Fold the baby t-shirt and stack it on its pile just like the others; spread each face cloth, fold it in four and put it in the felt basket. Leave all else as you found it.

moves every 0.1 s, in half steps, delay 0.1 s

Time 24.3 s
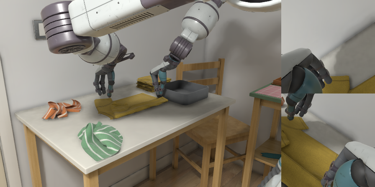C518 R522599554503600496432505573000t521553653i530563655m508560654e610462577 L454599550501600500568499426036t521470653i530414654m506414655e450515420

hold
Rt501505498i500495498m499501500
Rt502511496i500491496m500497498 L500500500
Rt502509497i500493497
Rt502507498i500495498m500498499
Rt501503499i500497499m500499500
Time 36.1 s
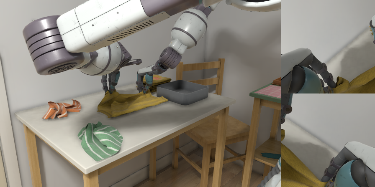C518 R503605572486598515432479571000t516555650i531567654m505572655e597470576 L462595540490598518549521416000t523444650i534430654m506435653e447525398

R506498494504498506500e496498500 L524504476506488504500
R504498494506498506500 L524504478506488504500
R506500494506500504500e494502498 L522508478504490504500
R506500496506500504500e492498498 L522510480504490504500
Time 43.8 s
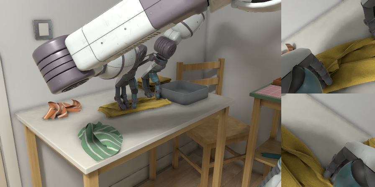C518 R515605557518596479437527572032t521532653i530584655m506584655e598461575 L486603515519596480568473432031t521468653i530416654m506416654e452534399

R500494500 L500488500502504500500
R502488500 L498480500504508502500
R502482500 L496476500504510504500e488480494
R502474502 L494472500504510504500
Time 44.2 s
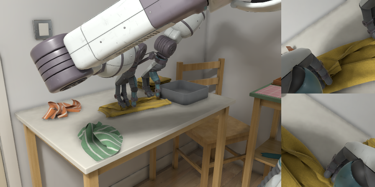C518 R515602557518596479437527572032t521532653i530584655m506584655e599459575 L485599515517597482565475428031t521468653i530416654m506416654e451532398

R502470504 L494472498504512504500
R502468504 L496480498504514504500
R502464502 L494484498506516504500
R502460502 L492492498506518502500
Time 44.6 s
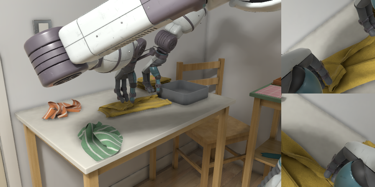C518 R515595558518596479437527572032t521532653i530584655m506584655e601454575 L484594514512598484558480421031t521468653i530416654m506416654e449529395

R504458504 L490498498504518502500
R502454504 L488500500504522504500
R502454504 L486500500504524504500t500501500i500499500m500499500
R504454504 L486500498506526502500
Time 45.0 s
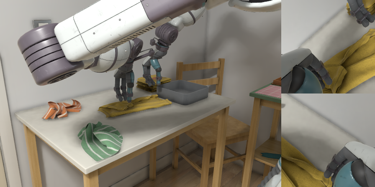C518 R516586559518596479436527572032t521532653i530584655m506584655e605448574 L481594514507599485546483413032t521468653i530416654m506416654e447527392

R502454504 L484500498506530500500
R502456504 L482498496506532502500e486476478
R502458504 L480498498506534502500
R504460504 L478500498504536500500
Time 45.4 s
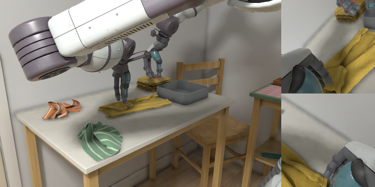C518 R517577560518596479437527572032t521532653i530584655m506584655e610442573 L478594514503599488524488404033t521469653i530415654m506415654e444522387

R502460504 L478500498504536500500
R502466502 L478500498506536500500
R502468502 L478500498506536500500
R502474502 L478500498506538500500
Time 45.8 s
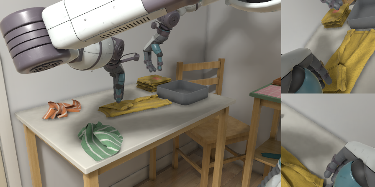C518 R517569560518596479437527572032t521532653i530584655m506584655e613437572 L473594514500600491497491400033t521469653i530415654m506415654e442518384

R500478504 L478500498506538500500t501501500i500499500m500499500
R502486502 L478500498504538498500
R500492502 L478502500502536498500
R500496500 L480500500504536498500e496486508
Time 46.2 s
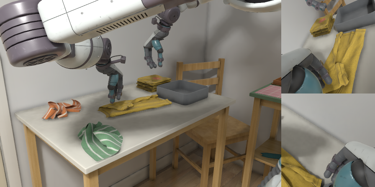C518 R518565561518596479437527572032t521532653i530584655m506584655e615435571 L468594514498600495469495405035t522469653i530414654m506414654e441515384

L482500500504534498500
L484498502504532498500
L488502502504530498500t500501500
L488502502502528498500
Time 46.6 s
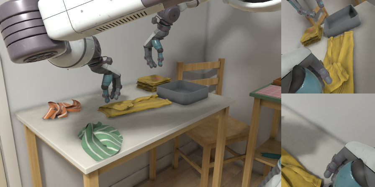C518 R518565561518596479437527572032t521532653i530584655m506584655e615435571 L465594514499600498447498415035t522470653i530414654m506414654e441515385

L488500504502526498500
L492504504502524498500
L496510504502522498500
L496516506502522498500
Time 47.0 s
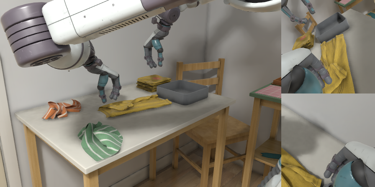C518 R518565561518596479437527572032t521532653i530584655m506584655e615435571 L463595515501600501433501426036t522470653i530414654m506414654e443517389

L496520508502522498500
L496524508502522498500
L498524508502522500500e509510530
L498526506500518500500
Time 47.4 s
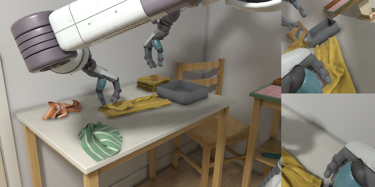C518 R517565561518596479437527572032t521532653i530584655m506584655e615435571 L463600517503600502421504438036t522470653i530414654m506414654e445521395

L500522506500514498500
L500516502500510498500
L500510502500506500500
L498504502500504500500
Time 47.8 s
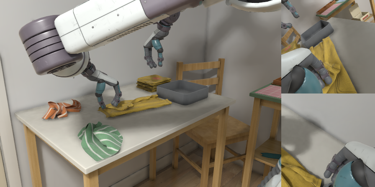C518 R517565561518596479437527572032t521532653i530584655m506584655e615435571 L463603518504600502417505445036t522470653i530414654m506414654e446523398

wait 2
L500500500
hold
R500500502
R502498504
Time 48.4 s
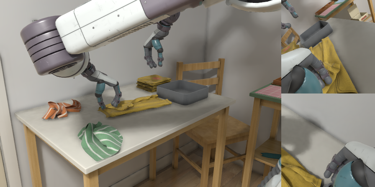C518 R517565561518596479437527572032t521532653i530584655m506584655e615435571 L463603518504600502416505446036t522470653i530414654m506414654e447523399

R506496506502500500500
R508494508
R512492512502498500500
R514490516502498500500
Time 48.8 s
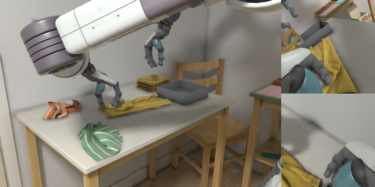C518 R519564562518596480436527572032t521532653i530584655m506584655e617434571 L463603518504600502416505446036t522470653i530414654m506414654e447523399

R518488518504498500500
R520486520504498500500
R522486522504498500500e528488495
R526484523504498500500e528484493
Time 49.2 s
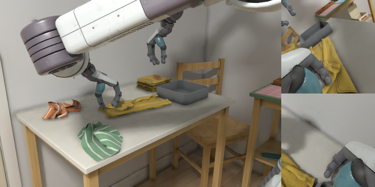C518 R523562566518597483435525572032t521532653i530584655m506584655e623433571 L463603518504600502416505446036t522470653i530414654m506414654e446523399

R528482525504498500500
R531480527504496500500
R537484527506496500500
R537480527506496500500
